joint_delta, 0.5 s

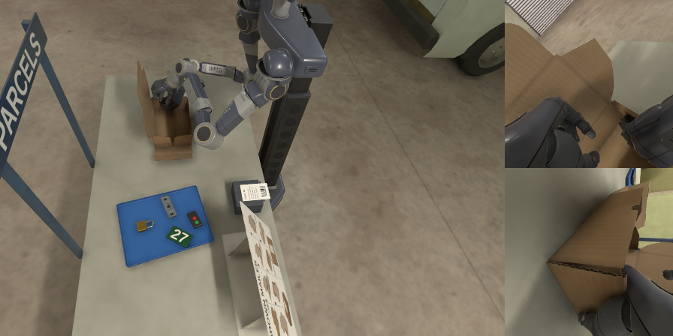R joints 50 -7 -46 102 33 -63 -117, 467 -118 24, 69 -12 -72, 5 99 -12, 4, tips 15 39 124, 21 57 124, 5 57 125, -13 56 122, -27 55 110. L joints 16 54 -78 98 25 -82 52, 474 -37 138, 1 0 -100, -94 34 -1, 9, tips 11 -29 124, 17 -62 128, 6 -44 71, -10 -40 62, -21 -39 57. Torso joints 597. Base. Camera 407 1045 1117, -22 -55 -80, -97 18 15

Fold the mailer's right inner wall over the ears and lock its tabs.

R503487510486518527455496t504533482i499483492m500491496r501494497l500500500 L638499454530655631219520t504512500i499485498m500501503r500500503l500500502 B500500500
